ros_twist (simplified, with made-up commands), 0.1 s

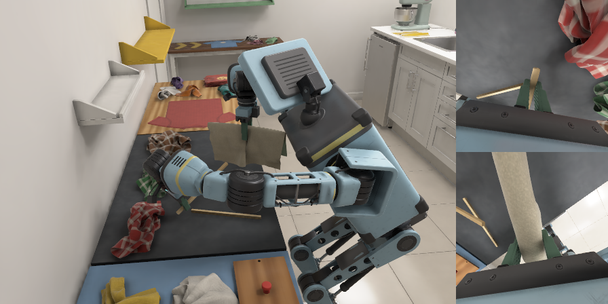R 361 -113 1012, 1 -1 -100, -42 -91 0, 38. L 600 93 856, -30 -21 -93, 58 -81 0, 11. Base. Camera 491 1140 1600, -4 -88 -46, -100 7 -4

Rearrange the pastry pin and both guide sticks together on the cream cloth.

right_twist: {linear: {x: 0.000, y: 0.000, z: 0.000}, angular: {x: 0.00, y: 0.00, z: 0.00}}
right_gripper: {position: 0.032}
left_twist: {linear: {x: 0.000, y: 0.000, z: 0.000}, angular: {x: 0.00, y: 0.00, z: 0.00}}
left_gripper: {position: 0.007}
cmd_vel: {linear: {x: -0.018, y: -0.036}, angular: {z: 0.00}}
